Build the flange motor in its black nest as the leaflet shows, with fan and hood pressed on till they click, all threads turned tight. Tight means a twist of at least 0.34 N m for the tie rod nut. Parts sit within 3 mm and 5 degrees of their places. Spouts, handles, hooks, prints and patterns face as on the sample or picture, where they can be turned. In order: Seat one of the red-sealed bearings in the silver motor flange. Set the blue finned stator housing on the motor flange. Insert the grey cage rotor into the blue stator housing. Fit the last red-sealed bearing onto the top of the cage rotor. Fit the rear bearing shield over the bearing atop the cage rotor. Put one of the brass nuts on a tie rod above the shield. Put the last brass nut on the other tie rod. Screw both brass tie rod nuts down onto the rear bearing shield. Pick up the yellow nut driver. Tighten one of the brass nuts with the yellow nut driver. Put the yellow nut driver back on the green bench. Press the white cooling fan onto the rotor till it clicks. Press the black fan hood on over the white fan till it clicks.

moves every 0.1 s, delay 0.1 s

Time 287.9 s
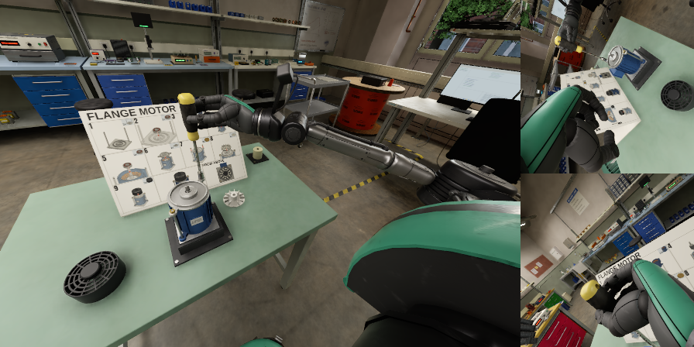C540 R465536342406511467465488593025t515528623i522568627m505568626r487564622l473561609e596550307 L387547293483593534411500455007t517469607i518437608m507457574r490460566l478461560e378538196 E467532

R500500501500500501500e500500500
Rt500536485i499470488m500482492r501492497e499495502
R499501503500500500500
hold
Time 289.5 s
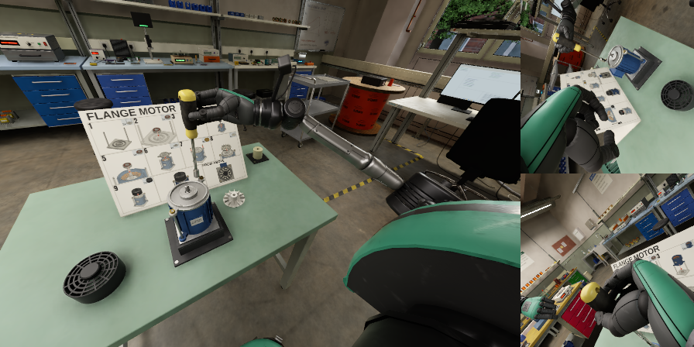C540 R464532343418512443442487581025t513525624i520565625m504564624r488562621l473561609e587560311 L387547293483593534411500455007t517469607i518437608m507457574r490460566l478461560e379538195 E467532

R493476486506501492500
R485482472508501489500t504542481i500476490m501487494r500496499
R478492459509501488500
R475497452509500487500
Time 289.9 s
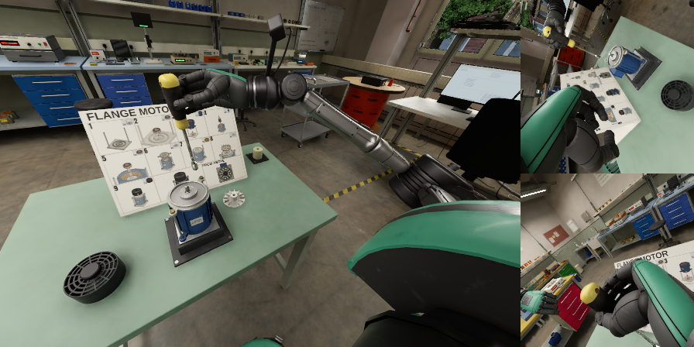C540 R458526332421530446441488580025t513525624i523564625m504565625r488562622l473561609e585551315 L387547293483593534411500455007t517469607i518437608m507457574r490460566l478461560e378538196 E467532

R474497451510500487500
R474497451510501487500t505543481i497478491r500495498
R474498452510501487500
R476502455510500487500
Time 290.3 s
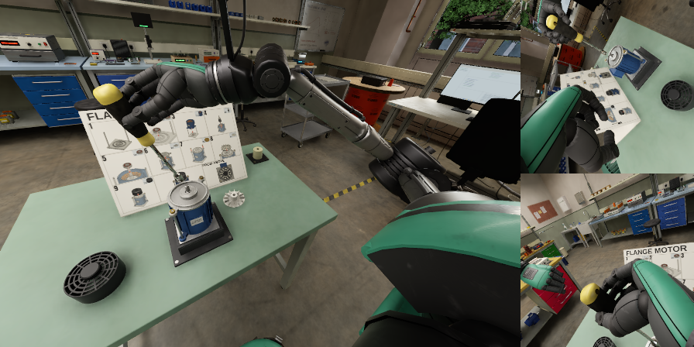C540 R447526311429551452439488578025t513525624i522564625m504565625r487562621l473561609e571547323 L387547293483593534411500455007t517469607i518437608m507457574r490460566l478461560e379538196 E467532

R477507457510500487500t506543481i498477491
R479513460510500487500
R481518464509500486500e454482507
R483524468509500486500
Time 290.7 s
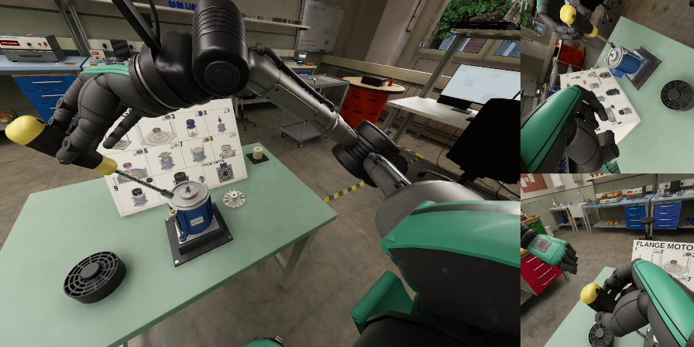C540 R438532295441570460437490577025t513525624i521564625m504565625r487562621l473561609e551541328 L387547293483593534411500455007t517469607i518437608m507457574r490460566l478461560e379538196 E467532

R484529471510500487500
R486535474510500487500
R488540478510501487500t507543481r501496499
R490545481510500487500e468496495
